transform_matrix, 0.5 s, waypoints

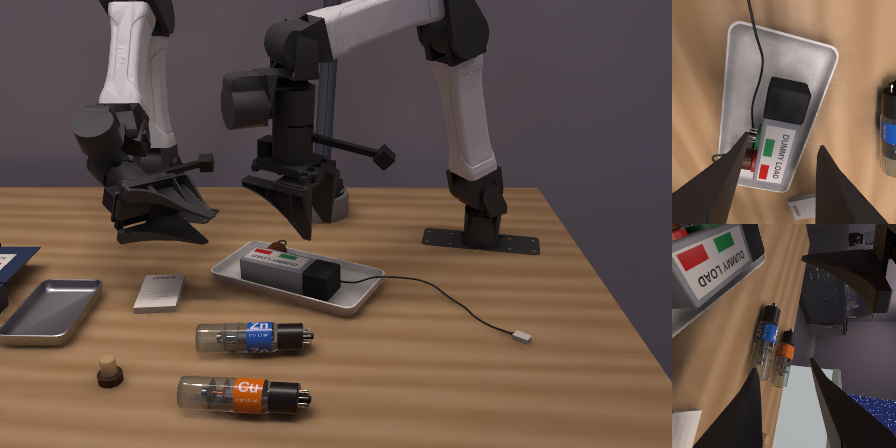R 334 -86 916, 46 82 -35, 9 35 93, 44. L 292 70 916, -1 -7 -100, 98 -21 0, 60. Camera 1096 294 1299, -88 -22 -42, -23 97 -1
right matrix: -0.882 0.089 0.462 0.334 0.463 0.346 0.816 -0.086 -0.087 0.934 -0.347 0.916; gripper: 0.044
left matrix: 0.206 0.978 -0.012 0.292 0.976 -0.207 -0.074 0.070 -0.075 0.004 -0.997 0.916; gripper: 0.060

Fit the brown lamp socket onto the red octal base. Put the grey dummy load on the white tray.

right matrix: -0.882 0.091 0.463 0.334 0.464 0.347 0.815 -0.086 -0.087 0.933 -0.348 0.917
left matrix: 0.206 0.978 -0.019 0.290 0.976 -0.207 -0.066 0.072 -0.068 -0.005 -0.998 0.916
